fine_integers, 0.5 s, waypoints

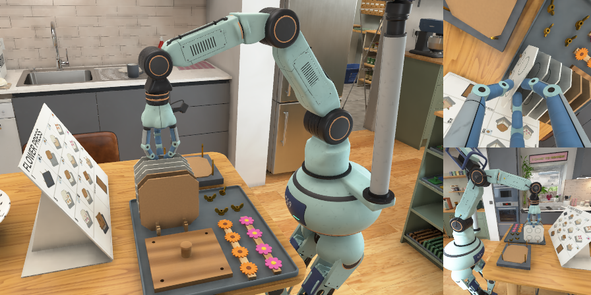R 534 61 1108, -1 0 -100, 0 100 0, 16, tips 0 -15 147, 14 8 147, -15 9 147. Base. Camera 654 996 1545, -28 -87 -40, -96 29 2
53404,6102,110834,-2,-31308,-40,1602,0,-1507,14690,1391,778,14716,-1467,863,14655,0,0,0

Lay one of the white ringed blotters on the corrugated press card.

53406,6113,110347,-16,-31324,-40,0,0,-781,14690,729,415,14716,-681,413,14676,-22,-6,2
